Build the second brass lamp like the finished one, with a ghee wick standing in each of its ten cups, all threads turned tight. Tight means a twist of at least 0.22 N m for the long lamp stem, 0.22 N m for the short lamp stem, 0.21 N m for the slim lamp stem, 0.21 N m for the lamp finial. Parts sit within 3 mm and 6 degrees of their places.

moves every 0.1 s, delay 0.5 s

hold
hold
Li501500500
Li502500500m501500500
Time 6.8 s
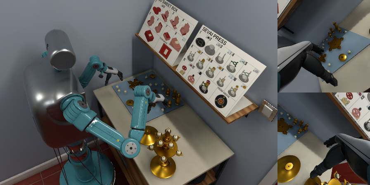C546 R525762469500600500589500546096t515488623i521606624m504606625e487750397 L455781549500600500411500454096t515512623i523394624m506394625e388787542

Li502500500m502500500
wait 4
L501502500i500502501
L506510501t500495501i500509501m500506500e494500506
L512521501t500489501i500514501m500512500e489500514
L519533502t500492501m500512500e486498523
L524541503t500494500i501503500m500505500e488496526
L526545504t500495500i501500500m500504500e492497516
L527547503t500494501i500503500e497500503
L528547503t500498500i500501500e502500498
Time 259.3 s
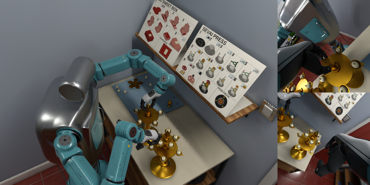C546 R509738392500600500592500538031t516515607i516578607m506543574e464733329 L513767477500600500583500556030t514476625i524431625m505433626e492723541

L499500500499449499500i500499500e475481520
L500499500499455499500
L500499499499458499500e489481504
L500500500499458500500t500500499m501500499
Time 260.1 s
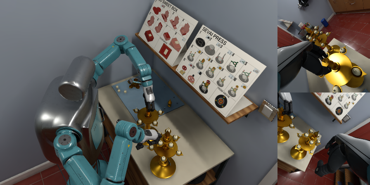C546 R509738392500600500592500538031t516515607i516578607m506543574e463733329 L513768477500600501449499586032t515477625i524430625m506430626e472713563

L501499499500446500500
L500500500500460499500e520486462
L500500500501482499500
hold
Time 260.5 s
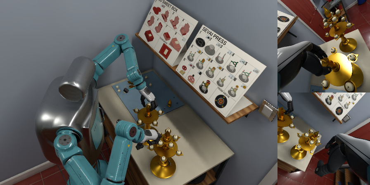C546 R509738392500600500592500538031t516515607i516578607m506543574e464733329 L512768477499600500407499536032t515477624i524430625m507430625e477710558

hold
hold
L500500500500501501500t500497500i500503500m500503500
L500500500500502501500t500496500i500504500m500504500
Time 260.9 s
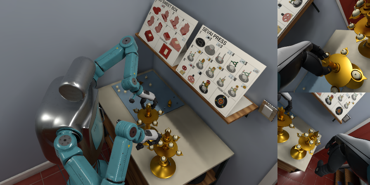C546 R509738392500600500592500538031t516515607i516578607m506543574e464733329 L513767476501600500402501481032t515477624i524430625m507430625e485704544

L500500500500505500500i500504500m500504500
L500500500500511500500t500501500i500499500m500501500
L500501500500528500500t500496499i500501499
L499501500499545500500t500491498i499504499m500503499e476516541
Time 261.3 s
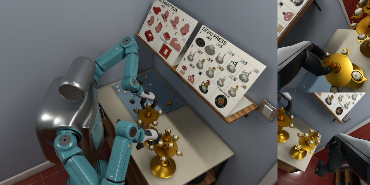C546 R509738392500600500592500538031t516515607i516578607m506543574e464733329 L513767477500600500402500482031t515476624i524430625m507430625e485704544

L499500501499551500500t501487497i499506499m500505498
L500499501500551500500m500506498
L501499500500548500500t499490498i499507499m499507498
L501499500499546500500
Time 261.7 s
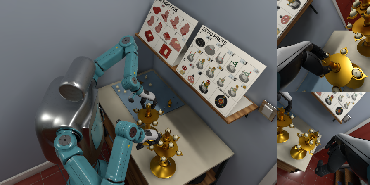C546 R509738392500600500592500538031t516515607i516578607m506543574e464733329 L513767476500600501400500503028t516475624i524432625m507432625e482706550

L500499500499544500500
L500499500499544500500m500506498
L500499500499544500500
L500500500500547500500
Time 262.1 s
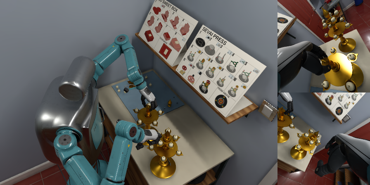C546 R509738392500600500592500538031t516515607i516578607m506543574e463733329 L513768477500600501427499569025t516473624i524433625m506433625e473714563

L500500500500552499500
L500500500500555500500e529509468
L500500500500555500500
L500499499500555500500
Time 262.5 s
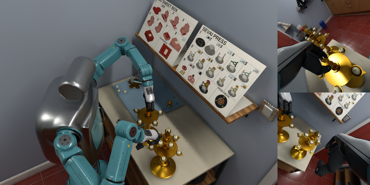C546 R509738392500600500592500538031t516515607i516578607m506543574e463733329 L513768477500600500483500599025t516473624i524433626m506433625e475719563

L499499500500555500500e525499455
L499500500500555499500
L499500500501553499500e516494458
L499500500501537500500
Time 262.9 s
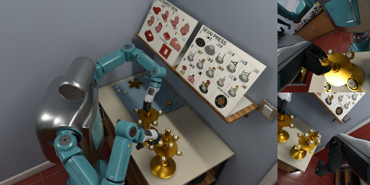C546 R509738392500600500592500538031t516515607i516578607m506543574e464733329 L513768477500600500557500582025t515473624i524433626m506433625e487724550

L500499500
L499499500501503499500t499488497
hold
hold
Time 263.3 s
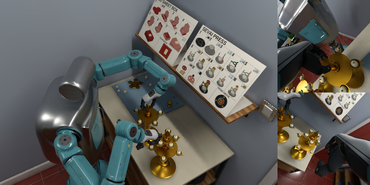C546 R509738392500600500592500538031t516515607i516578607m506543574e464733329 L513768477500600499599500516025t515474624i523434625m506434625e496724532

L500499500500497500500t499493498i500503499m500503499
L500499500500491500500t500499500i500501500m500501500
L500500500500474499500t500501500i500499500m500499500e493497520
L499500500500456499500t500501500i500498500m500499500
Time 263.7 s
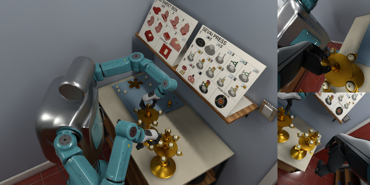C546 R509738392500600500592500538031t516515607i516578607m506543574e463733329 L513768477500600500600500503025t515474624i523434625m506434625e496723529

L500500501500447500500t501502500i500498500m500498500e481498543
L500500501500445500500i500498500m500497500
L500500501500445500500m500498500
L500500501499445500500i500498500e471494540
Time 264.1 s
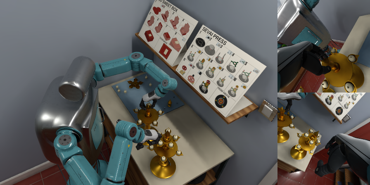C546 R509738392500600500592500538031t516515607i516578607m506543574e463733329 L513768476500600500598500520027t515476624i524433626m506433625e495723533

L500500501499445500500m500499500
L500500500499446500500
L500500500499451499500e476482519
L500499500499456499500
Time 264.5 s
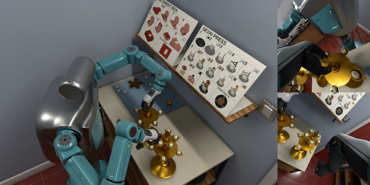C546 R509738392500600500592500538031t516515607i516578607m506543574e463733329 L513768477500600501555499584032t515477624i524431626m506430625e486722550

L500499500499458500500
L500500500499458500500e494482499
L499500500500458500500e502488494
L499500499500454500500e512497489
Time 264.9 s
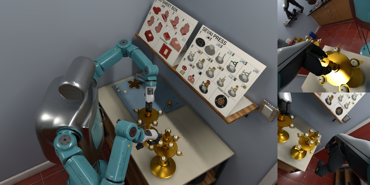C546 R509738392500600500592500538031t516515607i516578607m506543574e463733329 L513768477500600501481499598033t515477624i524430626m506430625e475717562

L501500499499450500500
L502499499499447499500
L500499499500447500500e527480455
L500499499501461500500
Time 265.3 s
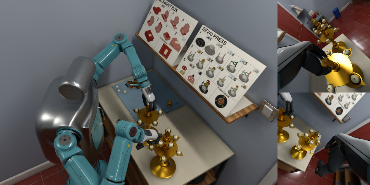C546 R509738392500600500592500538031t516515607i516578607m506543574e464733329 L512768477500600501428499569033t515477624i524430626m506429625e472710562

L500500500501482499500
L500500501
hold
hold
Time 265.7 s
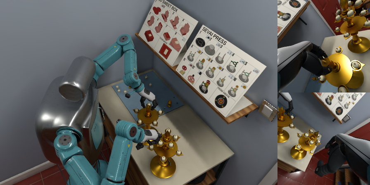C546 R509738392500600500592500538031t516515607i516578607m506543574e464733329 L513768477500600499400500502033t515477624i524429626m506429625e482706550

L500500499500501501500t500496500i500505500m500504500
L500500500500503501500t500494500i500506500m500505500
L500500501500506500500i500506500m500505500
L500500500500511500500t499500500i500501500
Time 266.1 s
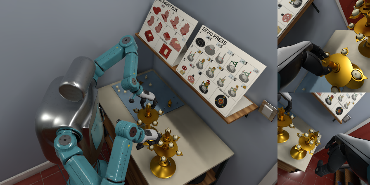C546 R509738392500600500592500538031t516515607i516578607m506543574e464733329 L513768477501600500401501486033t515477624i524429626m506429625e484704545

L500501500500526500500t500490497i499506498m500504498
L499501500500541500500t501479494i498511497m500509496e479515535
L499500501500548500500t502472490i498514495m500512494
L500500500500549500500m500512495
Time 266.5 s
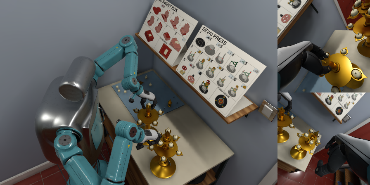C546 R509738392500600500592500538031t516515607i516578607m506543574e464733329 L513767477500600500400500490027t516475625i524433626m506433626e484704546

L500499500499547500500i498515495m500513495
L500498500499545500500
L500498500499544500500
L500498499500543499500
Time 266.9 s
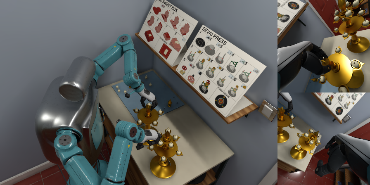C546 R509738392500600500592500538031t516515607i516578607m506543574e464733329 L513768477500600501409499541023t516472624i524434626m506434625e477710558

L500498499499539499500
L500498499499530500500
L499498499500522500500
L499497499500518499500
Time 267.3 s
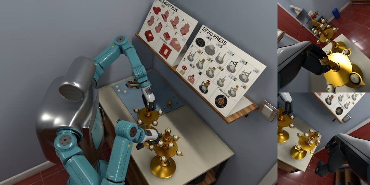C546 R509738392500600500592500538031t516515607i516578607m506543574e464733329 L513768477499600500454499589022t516471624i524435625m506435625e473716564

L499498500500517500500
L499498500500518500500
L499498499500518500500
L499498499500518500500
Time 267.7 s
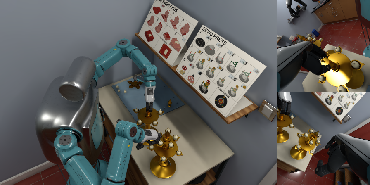C546 R509738392500600500592500538031t516515607i516578607m506543574e464733329 L513768477500600500498500600022t516472624i524435625m506435625e477721561

L499497500500517500500
L499497500501517500500
L499498500501518500500
L499498500500518500500
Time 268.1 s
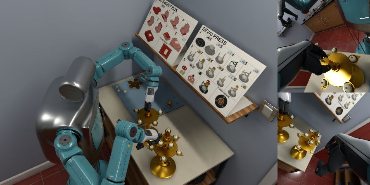C546 R509738392500600500592500538031t516515607i516578607m506543574e464733329 L513768477500600500523500597022t516472624i524435625m506435625e481723558

L499498500500518500500
L499498500500518500500e509498486
L499497500500517500500
L499497500500517500500
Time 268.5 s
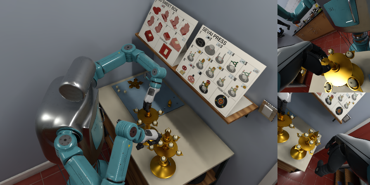C546 R509738392500600500592500538031t516515607i516578607m506543574e464733329 L513768477500600500548500588022t516472624i524435625m506435625e485725553

L499498500500518500500
L499497500500518500500
L498497500500518500500e508495484
L498498500501518500500
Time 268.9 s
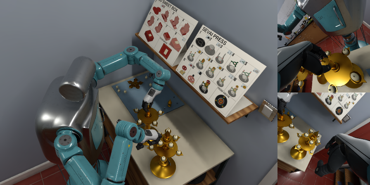C546 R509738392500600500592500538031t516515607i516578607m506543574e464733329 L513768477500600500569500573022t516472624i524435625m506435625e489725547

L499497500501518500500e505493486
L499497501500517500500
L499497501500518500500
L498497501500518500500
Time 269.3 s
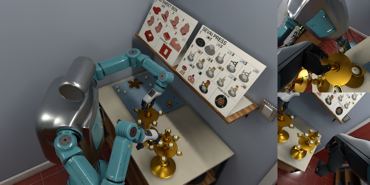C546 R509738392500600500592500538031t516515607i516578607m506543574e464733329 L513768477500600499585500552022t517472624i524435625m506435625e492725541

L498497501501516500500
L499497501501511500500t497475491
L499497502500508500500
L499497502500507500500t495475491m500510496
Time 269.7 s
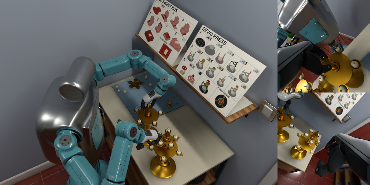C546 R509738392500600500592500538031t516515607i516578607m506543574e464733329 L513768476500600499596500529021t519472624i524435625m506436625e495724535

L499497502501506500500
L499497501501506500500
L499497501500505500500t494475491m500510495
L499497502500503500500
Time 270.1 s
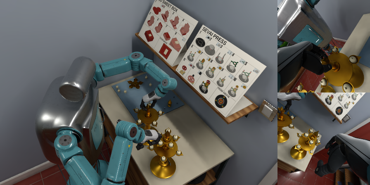C546 R509738392500600500592500538031t516515607i516578607m506543574e464733329 L513768476500600499599500512021t520472624i524435625m506437625e496724531

hold
Lt492475491
hold
Lt497481494i499511497m500508496
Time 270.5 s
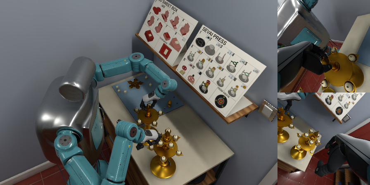C546 R509738392500600500592500538031t516515607i516578607m506543574e464733329 L513768476500600500600500504021t520471624i524435625m506437625e497724529

L498496501t498492498i500504499m500503499
L498495501501499500500t501500500i500499500m500499500
L499495502501495500500t500501500i500499500e497494505
L499496502500489500500t500501500i499498500m500499500
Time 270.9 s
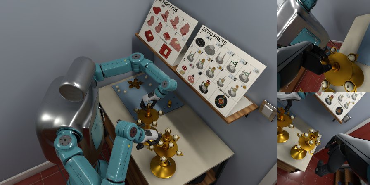C546 R509738392500600500592500538031t516515607i516578607m506543574e464733329 L513768476500600500600500504021t519471624i524435625m506437625e497724529

L499498501500473500500t500501499i499498499m500499499
L500501501500456500500t500501499i500497500m500498499e487501534
L500501501500448500500t500501499m500497499
L500500501500446500500e477498543
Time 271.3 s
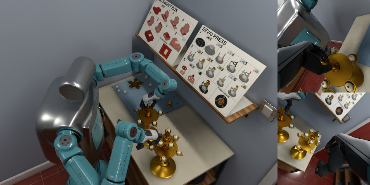C546 R509738392500600500592500538031t516515607i516578607m506543574e464733329 L513768477500600500600500507026t520474624i524433625m506434626e496723530

L500500500499445500500
L500500500499447500500m500501500e472494538
L500500500499465500500t499500501m500500501
L500500500498486500500
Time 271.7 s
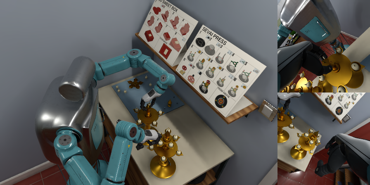C546 R509738392500600500592500538031t516515607i516578607m506543574e463733329 L513767477501600501582499558030t520476624i524431625m506431625e491723542

hold
Lt499500500
Lt498500500m501499500
Lt496495500i500505500m501506500
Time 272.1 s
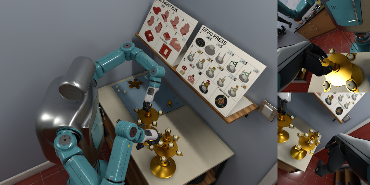C546 R509738392500600500592500538031t516515607i516578607m506543574e463733329 L512767477500600501527499596032t520477624i524430625m506430625e481721557

L500500500501501500500
L500500500501502500500i500505500m500501499
L500500500500503500500t500496499i499502499m500503498
L500500501500504500500t501485496i499506498m500508497
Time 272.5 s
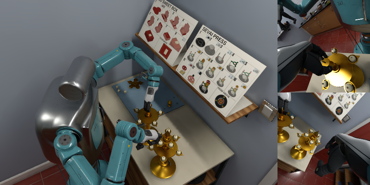C546 R509738392500600500592500538031t516515607i516578607m506543574e463733329 L513767477500600500524500597032t518477624i524430625m506430626e481721557

L500500500500505500500t502476492i498511496m499513495
L500500500500507500500t502474491i498513496m499515495
L500500500500512500500i498513496
L500499500500517500500t500477492i498512497m500513495
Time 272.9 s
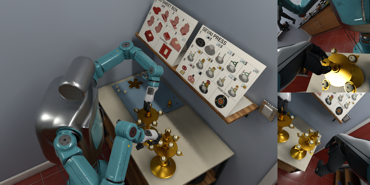C546 R509738392500600500592500538031t516515607i516578607m506543574e463733329 L512767477500600500527500596027t516475625i524434626m506432625e481722557

L500499500500519500500
L500500500500519500500t498475491i498513496m500513495e510499486
L499500500500518500500t496475491i499514496
L499500501501516500500t494475491
